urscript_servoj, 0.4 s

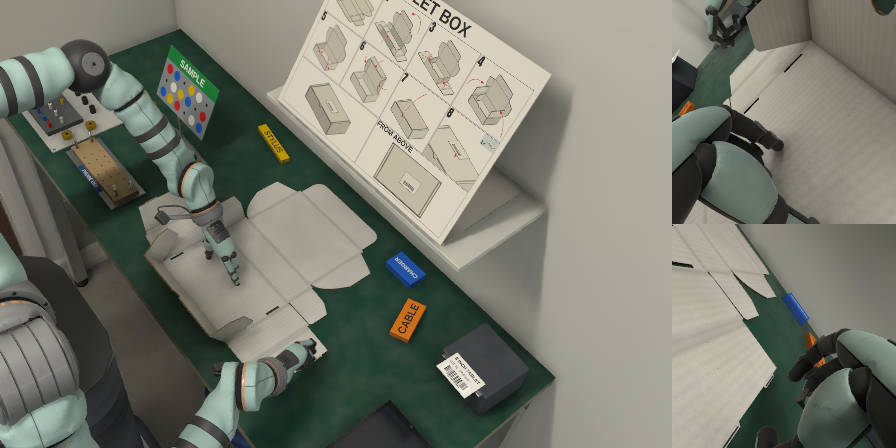R joints -4 28 -14 111 21 -50 29, 433 -260 23, 30 -2 -96, 94 18 29, 28, tips 13 12 91, 13 67 91, 5 37 62. L joints 89 26 -128 77 9 15 70, 452 25 12, 0 -1 -100, -10 100 -1, 54, tips 13 6 104, 13 -84 105, 5 -36 62. Torso joints 298. Base. Camera 11 -763 1216, 45 47 -76, 77 -63 6
servoj([-0.0659, 0.4900, -0.2468, 1.9393, 0.3731, -0.8808, 0.5104]) # right
rq_move(167) # right
set_thumb([0.013, 0.012, 0.091]) # right
set_index([0.013, 0.067, 0.091]) # right
set_middle([0.005, 0.037, 0.062]) # right
servoj([1.5499, 0.4552, -2.2291, 1.3459, 0.1498, 0.2688, 1.2225]) # left
rq_move(84) # left
set_thumb([0.013, 0.006, 0.104]) # left
set_index([0.013, -0.084, 0.105]) # left
set_middle([0.005, -0.036, 0.062]) # left
set_torso([0.298])
set_base([0.000, 0.000, 0.0000])

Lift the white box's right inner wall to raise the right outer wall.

servoj([-0.0631, 0.4694, -0.2621, 1.8818, 0.3332, -0.8214, 0.4935]) # right
rq_move(166) # right
set_thumb([0.013, 0.012, 0.090]) # right
set_index([0.013, 0.068, 0.091]) # right
set_middle([0.005, 0.037, 0.063]) # right
servoj([1.5346, 0.4409, -2.2362, 1.3224, 0.1462, 0.2735, 1.2203]) # left
rq_move(132) # left
set_thumb([0.015, -0.005, 0.107]) # left
set_index([0.014, -0.070, 0.107]) # left
